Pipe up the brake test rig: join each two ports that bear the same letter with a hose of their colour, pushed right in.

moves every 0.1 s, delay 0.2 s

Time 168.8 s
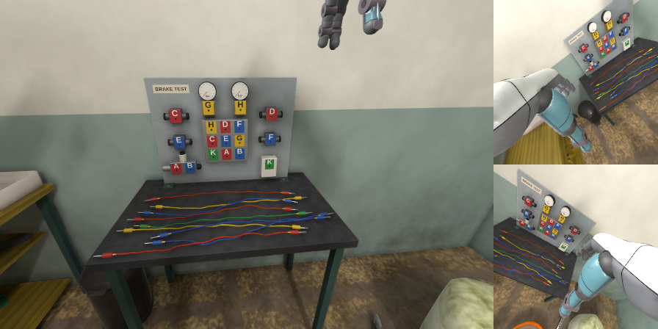C524 R539482346501600500496500600119t521486652i530630654m506630655e630493286 L391492305500600500506500400119t521514652i530370654m506370654e332519228 E497524

hold
R500497499e498502504 L500497499e501501505
R500490498e495501509 L500490499e502500513
R500481498e492496511 L500482499e503495518
R500474499e491490510 L500475499500500500500e505491522
R500472499e490486509 L501472499e506486519
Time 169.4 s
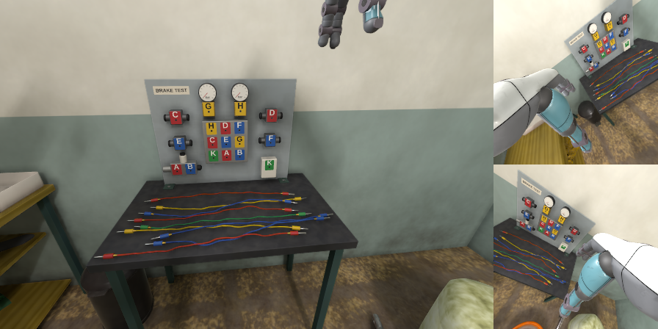C524 R539481346501600500495500600119t521486652i530630654m506630655e628496290 L391492306500600501506501400119t521514652i530370654m506370654e333522233 E497524

R500472500e492484506 L500473500e505481511
R500476501e494483503 L500476500e503478503
R500481501e496485502 L500480500e501480499
R500482501e496485502 L500481501e501480499
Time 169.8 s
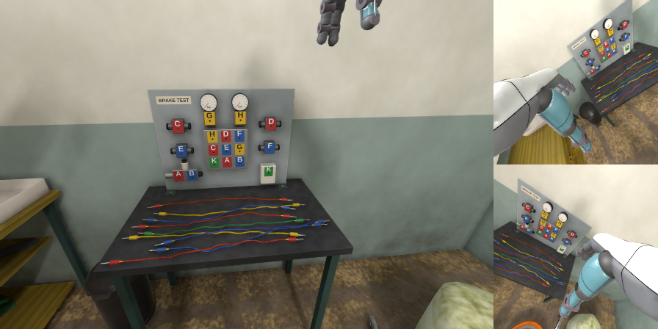C524 R539480349500600500495500600119t521486652i530630654m506630655e624500295 L391491309500600501506501400119t521514652i530370654m506370654e335525241 E497524

R500482501e496486502 L500482502e501480498
R500486502e497489502 L500486502e500483497
R500495502e499495503 L500494502e499490496
Re500500502
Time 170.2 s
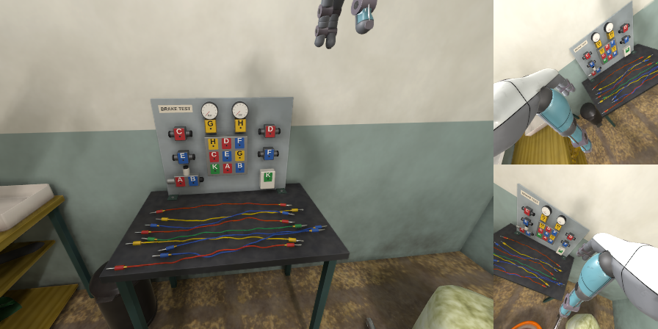C524 R539481352501600500495500600119t521486652i530630654m506630655e623503298 L391492311500600500506500400119t521514652i530370654m506370654e335525243 E497524

hold
hold
hold
hold
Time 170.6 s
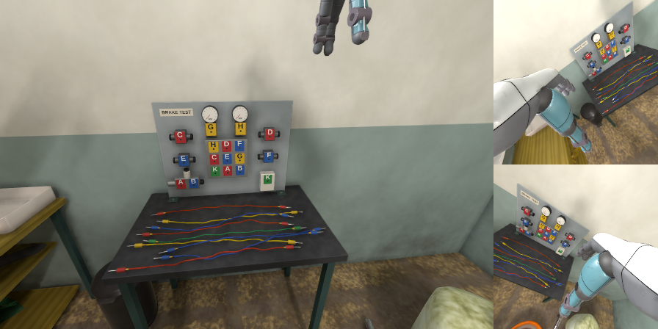C524 R539483352501600500495500600119t521486652i530630654m506630655e623505299 L391494312500600500506500400119t521514652i530370654m506370654e335527243 E497524

B503502500
B512507499
B526515499
B539522498
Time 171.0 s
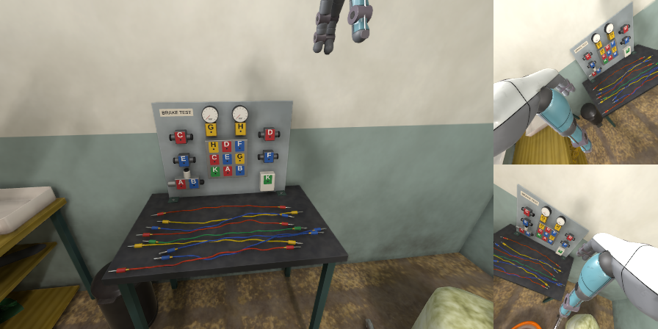C524 R539483352500600500495500600119t521486652i530630654m506630655e622505300 L391494312499600501506501400119t521514652i530370654m506370654e334527244 E497524

B549528498
B554531498
B554531498
B549528498
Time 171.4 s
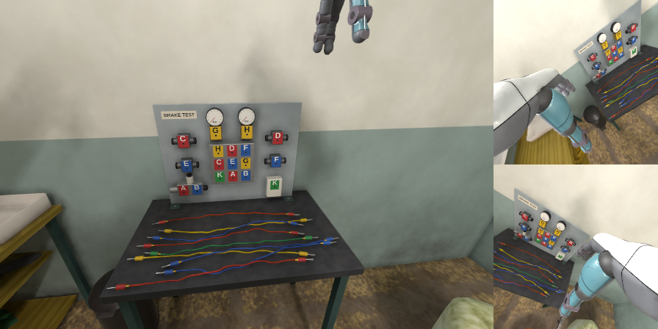C524 R539483352501600500495500600119t521486652i530630654m506630655e623505299 L391494312500600501506501400119t521514652i530370654m506370654e335527242 E497524

B539522498
B527516499
B513508500
hold
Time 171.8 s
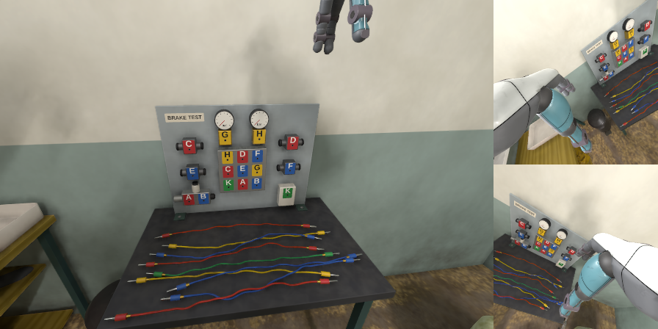C524 R539483352501600500495501600119t521486652i530630654m506630655e623504298 L391494312500600500506500400119t521514652i530370654m506370654e335527242 E497524

hold
hold
hold
hold
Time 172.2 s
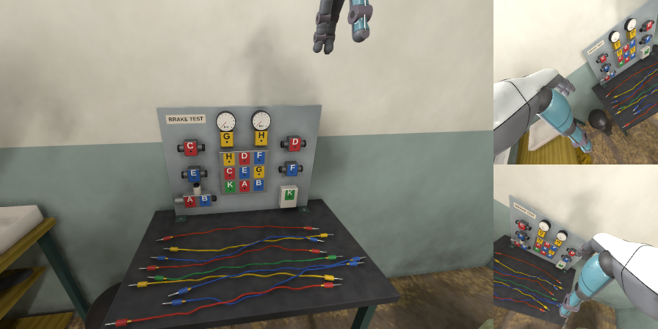C524 R539483352501600500495500600119t521486652i530630654m506630655e622505300 L391494312500600501506501400119t521514652i530370654m506370654e334527244 E497524

hold
hold
hold
hold
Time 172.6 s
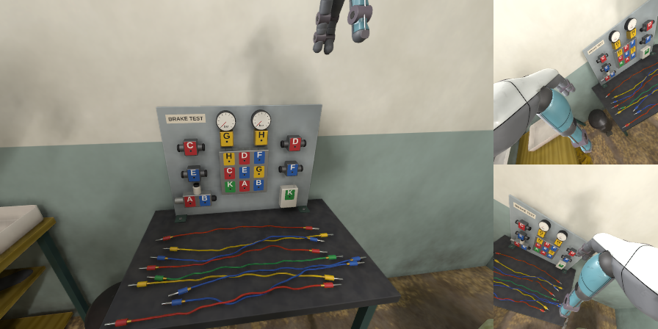C524 R539483352501600500495500600119t521486652i530630654m506630655e623505299 L391494312500600500506500400119t521514652i530370654m506370654e335527243 E497524

hold
E500505
E500523
E501545
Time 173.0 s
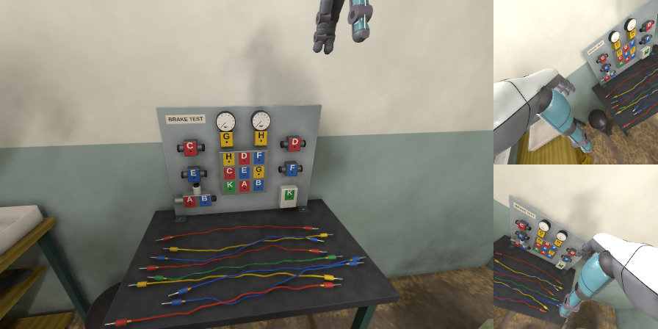C524 R539483352501600500495500600119t521486652i530630654m506630655e623505299 L391494312500600501506501400119t521514652i530370654m506370654e335527243 E497524

E501558
E501550
hold
hold
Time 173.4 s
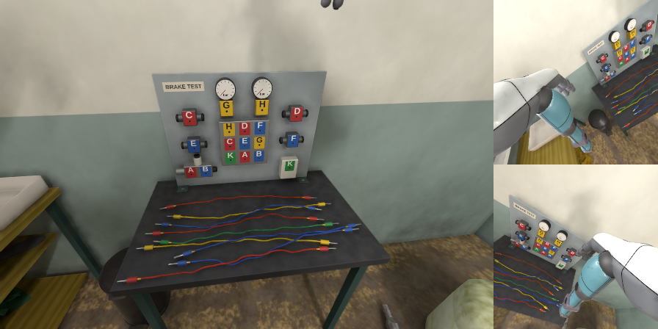C535 R539479354501600500496500600119t521486652i530630654m506630655e623500300 L391489314500600501505501400119t521514652i530370654m506370654e335522245 E497535

hold
hold
hold
hold
hold
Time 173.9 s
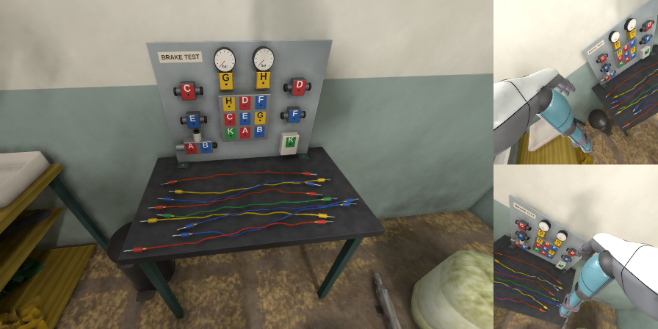C538 R540478354501600500496500600119t521486652i530630654m506630655e623499301 L391488314500600501505501400119t521514652i530370654m506370654e335521245 E497538

Li499500500m500503500
Li497500500m500524497
Li494500500m501558479
Li493500499m502567450
Lm502547445
Lm502518462
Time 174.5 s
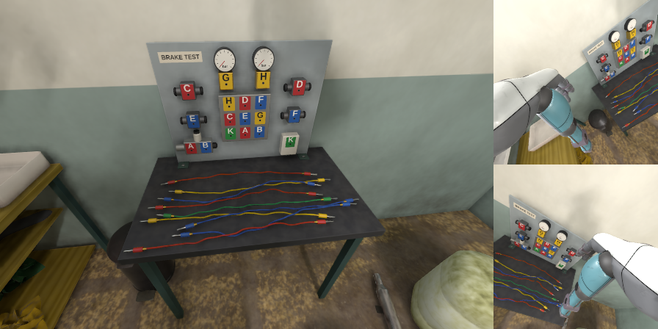C538 R540478354501600500496500600119t521486652i530630654m506630655e623499301 L391488314500600501505501400094t521514652i524372653m507428632e335521245 E497538

hold
Lm500501495
Lm500500498
Ri499500500m500497500
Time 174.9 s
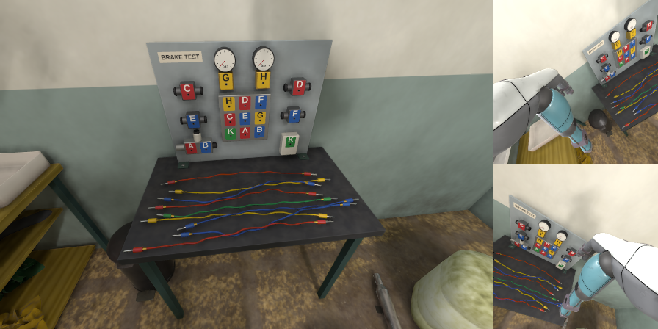C538 R540478354501600500496500600119t521486652i530630654m506630655e623499301 L391488314500600501505501400083t521514652i522374654m508446594e335521245 E497538

Ri497500500m500476497
Ri494500499m501442479
Ri493500499m502432450
Rm502453445
Rm502482462
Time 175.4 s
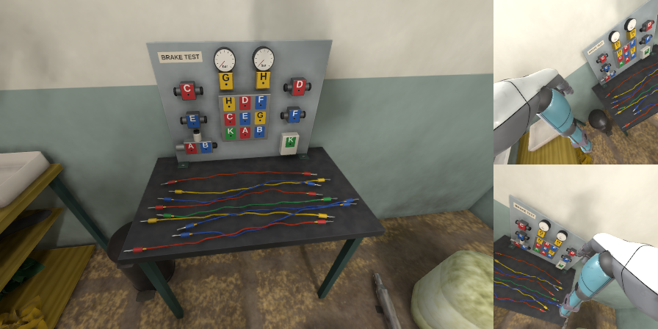C538 R540478354501600500496500600101t521486652i525629653m506586643e623499301 L391488314500600501505501400083t521514652i522374654m508446593e335521245 E497538

hold
Rm500499495
Rm500500498
hold
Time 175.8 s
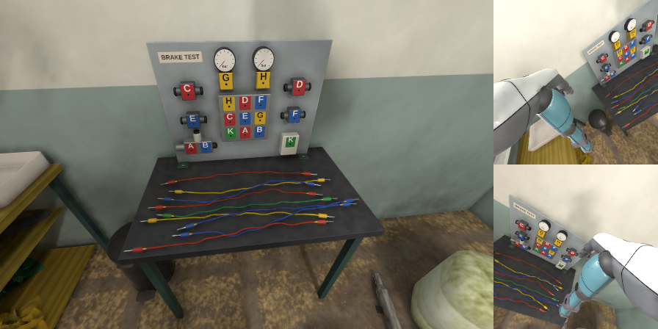C538 R540478354501600500496500600085t521486652i522629653m508554594e623499301 L391488314500600501505501400083t521514652i522374654m508446593e335521245 E497538

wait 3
Rt500501500i499495501 L504512506501502500500t500499500i499501500e497503492
Rt500504501i499489502 L507525512501503500500t500496501i499505500e495507487
Rt500507502i500486502 L511538518502505499500t500493501i500507500
Rt500509501i500487501 L513545521502506499500t500491501i500507499
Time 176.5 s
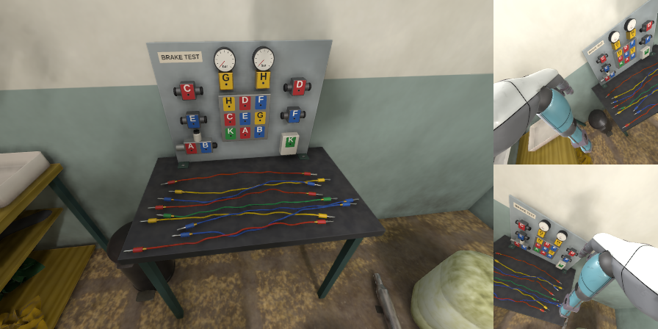C538 R540478354501600500496500600083t521487652i521626653m508554593e623499301 L392491316499600501504501400081t522513652i521377655m508446593e334523243 E497538

Rt500511500i500489500 L514550524503507499500t500490501i500506499
Rt500511500i500490500 L515551525503507499500t500490500i500507499
Rt499510499i500489494 L515552524503507498500t500489500i500508500
Rt500510500i502489489 L516552524503507498500t500489500i500510496
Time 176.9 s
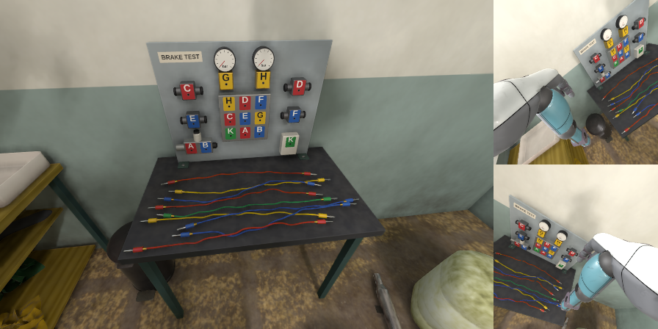C538 R540478354501600500496500600063t522499653i521610655m508554593e623499301 L397509325500600504495504400065t522502653i521387655m508446593e331530237 E497538

Rt500509499i502490484 L515552525504507499500t500491498i501511490e496512487
Rt501509494i503492486 L515551525504507499500t500490493i502510486e497511489
Rt502511486i502491492 L515551525503507499500t502489486i503509485e498511494
Rt502511482i501491497 L516552524503508499500t502489482i502509490e499511497
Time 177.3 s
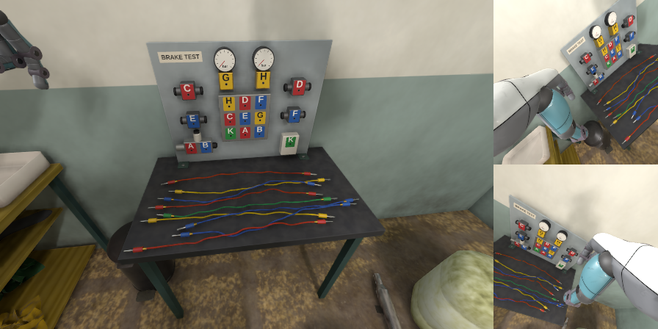C538 R540477354501600500496500600043t522511653i523594641m508554593e623499301 L404530335501600508485508401045t522489652i522402648m508446593e330535234 E497538

Rt501509486i501490499 L516552525503507499500t502492486i502509495
Rt501508493i501495500 L515552525504507498500t500493493i501510499
Rt500509498i500495500 L515552525504507498500t500492498i501505500
Rt500508499i500498500 L515552525504507499500t500491500i501505500
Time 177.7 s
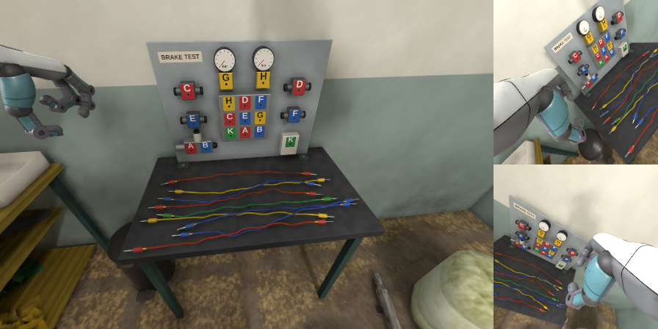C538 R540478354501600500496500600024t524525634i526583635m508554593e623499301 L410550345503599511476511404025t524475634i525413635m508446593e330540235 E497538

Rt500506500i500498500 L515550524503507499500
Rt500502500 L514547523503506499500t500498500
Rt500502500 L511538519503505499500t500499500i500501500
Rt500503500 L508528514502504500500t500498500e502506507
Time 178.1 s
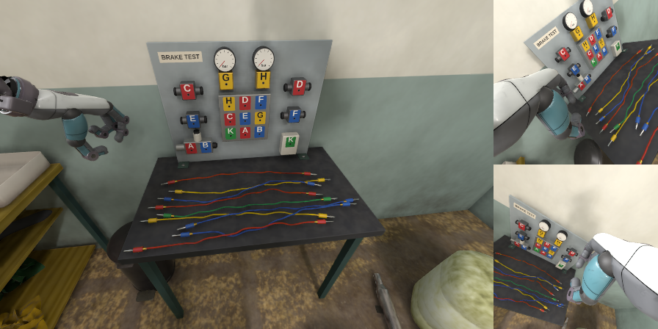C538 R540478354501600500496500600013t524534633i526580635m508554593e623499301 L416571355506599514466515407013t524466633i526419635m508446593e332547239 E497538

Rt500502499i500497499m500500499 L504515507t500501500e500502502
Rt500500499i500499500m500500499 L502505502501501500500t500498499i500504499m500500498
Rt500501499i500499499 Lt500499500i500501500m500501500
Rt500501500i500501500m500500501 Lt500498499i500501499m500501500
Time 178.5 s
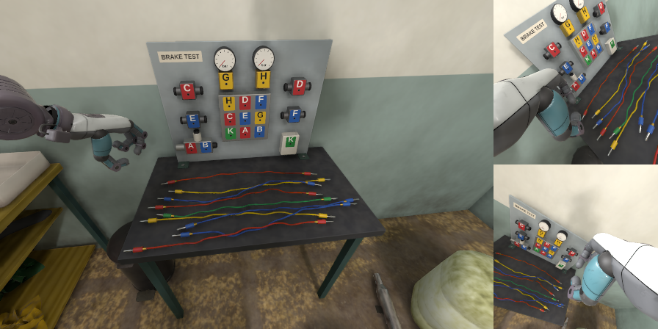C538 R540478354501600500496500600010t524536633i526579635m508554592e623499300 L419580360507599515462517409012t524466633i526420635m508446593e333549241 E497538

Lt500499500i500498500m500500501
hold
R499501500500500501500 Li500499501
R497502499499499502500
R494504499498498503500
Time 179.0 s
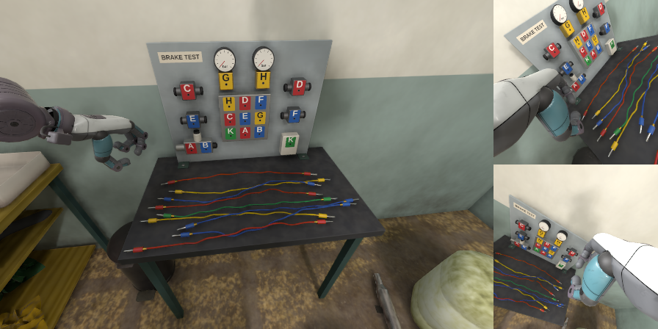C538 R540478354501600500496500600010t524537633i526579635m508554593e623499301 L419580360507598516462517409010t524464633i526420635m509446593e333549241 E497538

R492505499497498505500e502504500
R489506499497498507500e504503498
R487507497496498508500e504503498
R485508495495497510500e504508500
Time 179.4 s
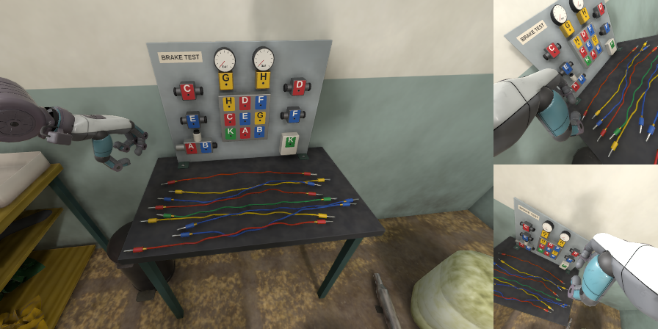C538 R537479353495600497493503600010t524537633i526579635m508554593e624501301 L419580360507598516462517409010t524464633i526420635m509446593e333549241 E497538

R483509494493496512500e505510500
R481509493492496514500e506510499
R479508491490497515500e506510499
R477507489489497517500e505511500
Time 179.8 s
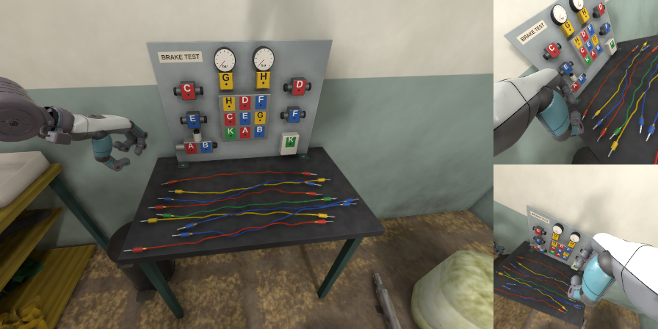C538 R530483351482598489488509599010t524537633i526579635m508554593e625504301 L419580360507598516462517409010t524464633i526420635m509446593e333549241 E497538

R476505487487497518500e507513499
R476503485486497520500e509513497
R476499483484498521500e508514498
R477495482481499523500e508515498
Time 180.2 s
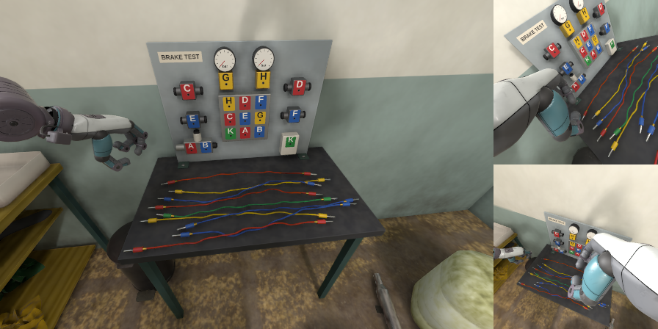C538 R519485346461588473480521596010t524537633i526579635m508554593e628508300 L419580360507598516462517409010t524464633i526420635m509446593e333549241 E497538

R477491482478499524500e509516497
R480487482476499524500e509517497
R483482483474500525500e510518496
R487476485472501525500e511519495
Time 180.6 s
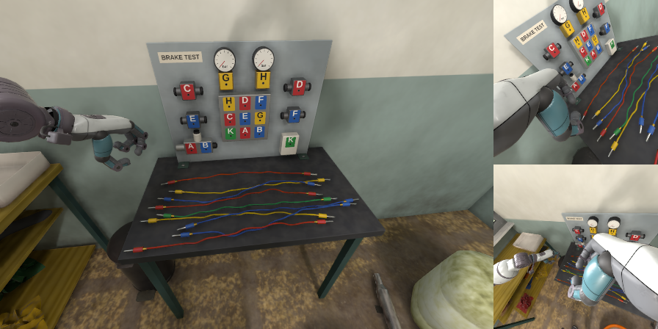C538 R509482337439562452470538587010t524537633i526579635m508554593e631514299 L419580360507598516462517409010t524464633i526420635m509446593e333549241 E497538

R491473488469502525500e510518495
R495468493466502525500e509517495
R500466499464502525500e511520494
R506464506461502525500e510519494
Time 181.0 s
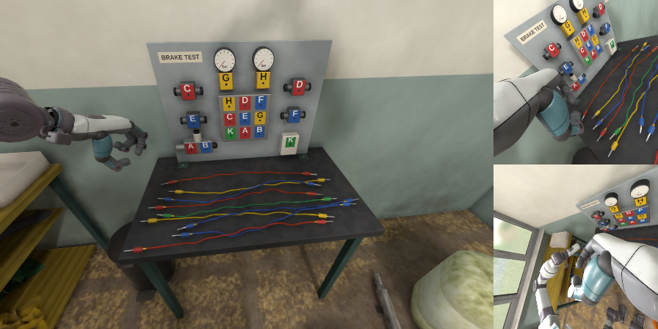C538 R503470331424517437455557569010t524537633i526579635m508554593e634520297 L419580360507598516462517409010t524464633i526420635m509446593e333549241 E497538

R512463513459502525500e511518492
R518466522457502524500e511521492
R523469530456501523500e510518492
R527476539454501523500e511520491
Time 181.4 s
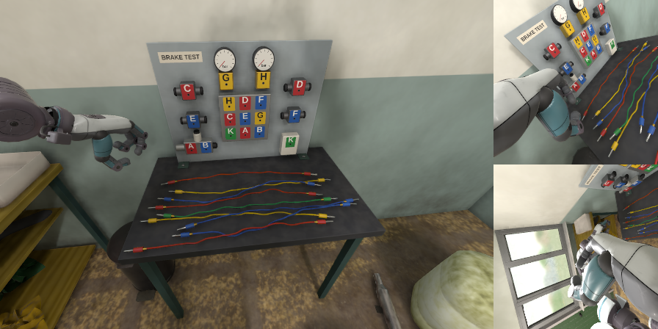C538 R505453334426458446436567536010t524537633i526579635m508554593e638528295 L419581360507598516462517409010t524464633i526420635m509446593e333549241 E497538

R530481546453500522500e510518491
R533491551451500522500e510518490
R535498555451499521500e510516489
R536512558451499521500e510518489
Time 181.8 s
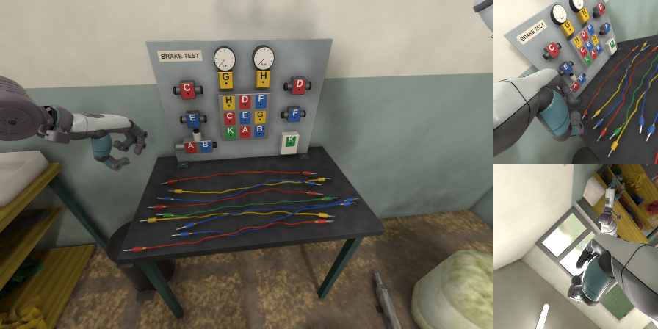C538 R517440351445417489417556496010t524537633i526579635m508554593e642533291 L419580359507598516462517409010t524464633i526420635m509446593e333548241 E497538

R536522559451498520500e509518490
R534533559450497520500e510517488
R533541556451497520500e510515487
R531550551451497520500
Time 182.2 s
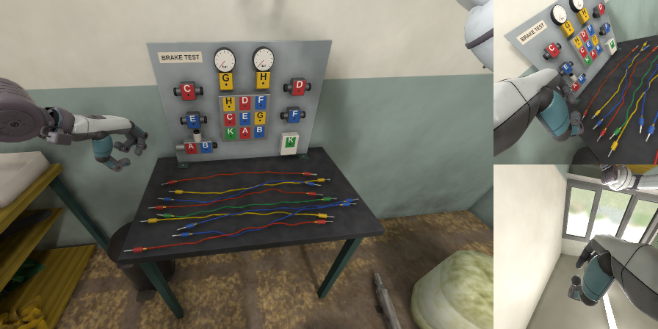C538 R532445377468418547407517467010t524537633i526579635m508554593e646539287 L419580360507598516462517409010t524464633i526420635m509446593e333549241 E497538

R527560545452496519500
R524565539453496519500
R520569531454497518500
R516571523455497517500e508509488
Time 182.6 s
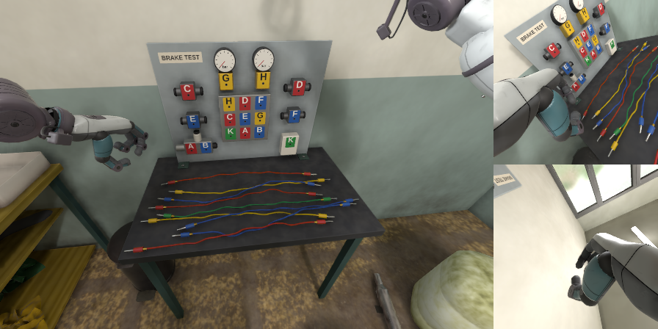C538 R544468399481459589411469467010t524537633i526579635m508554593e649545282 L419581360507598516462517409010t524464633i526420635m509446593e333549241 E497538

R514573514456497517500e509508486
R514576507456498516500e508509487
R518579502456500513500e509508485
R524580497459502509500e510506483
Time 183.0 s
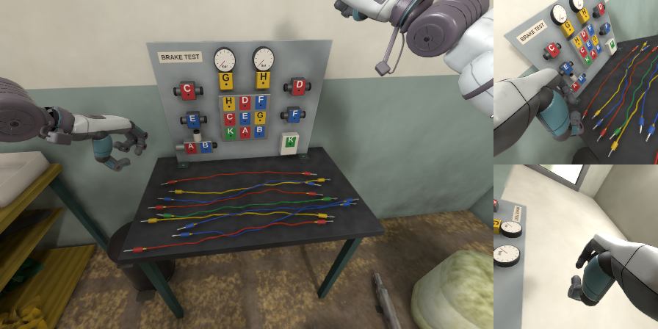C538 R551500408479515597424435494010t524537633i526579635m508554593e653549277 L419580360507598516462517409010t524464633i526420635m509446593e333549241 E497538

R529575493463504505500e511504481
R533571489467506502500
R533564485471506500500
R533559482473506498500
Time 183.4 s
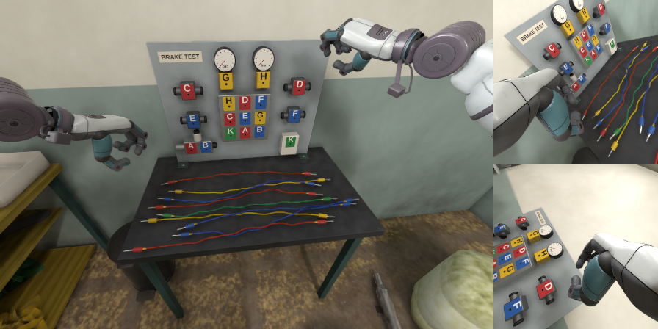C538 R561533406478561576432434533010t524537633i526579635m508554593e657551269 L419580360507598516462517409010t524464633i526420635m509446593e333549241 E497538

R531553480475505498500
R529546479477505498500
R527541478480504498500
R524535478482504498500e505501489
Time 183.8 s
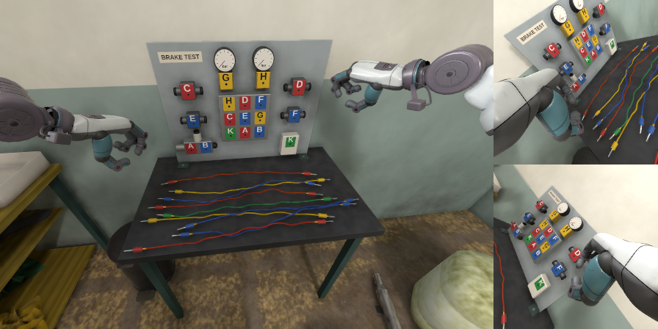C538 R574558398484585551435452559010t524537633i526579635m508554593e661551262 L419580360507598516462517409010t524464633i526420635m509446593e333549241 E497538

R521531479483504499500e504503490
R517526480485503499500
R515520482487502499500
R513517485489502499500
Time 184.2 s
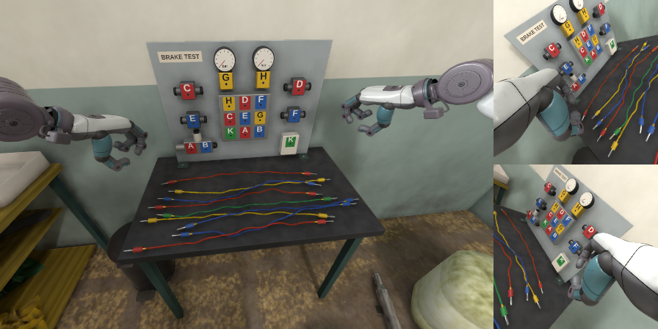C538 R584572389487595529439469573010t524537633i526579635m508554593e663551257 L419580360507598516462517409010t524464633i526420635m509446593e333549241 E497538

R510512488492502499500
R507510491494502499500
R504506494496501500500
hold
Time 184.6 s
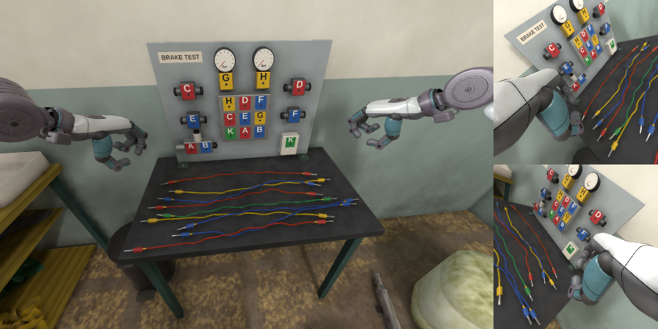C538 R588579382489598517440480578010t524537633i526579635m508554593e664551255 L419580360507598516462517409010t524464633i526420635m509446593e333549241 E497538

hold
R499501501500500499500 L500501501500499500500
R496507506500504498500 L499507507500495502500
R492515511499509496500 L498515513499491503500
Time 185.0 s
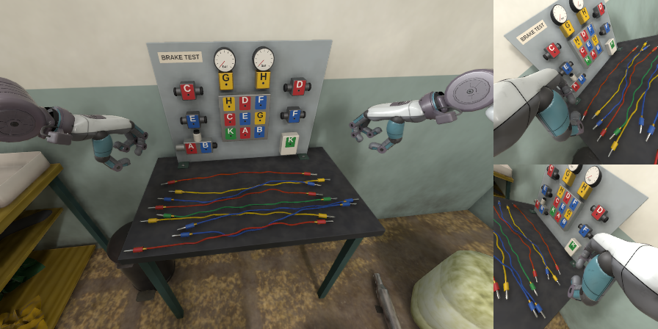C538 R589580381489598514441482579010t524537633i526579635m508554593e664551255 L419580360507598516462517409010t524464633i526420635m509446593e333549241 E497538

R487524518499514495500 L497524521498487505500
R485529522499517493500 L496530526497484507500
R483531524500518492500 L497533529497482508500
R483531524500519492500 L497533530498481508500
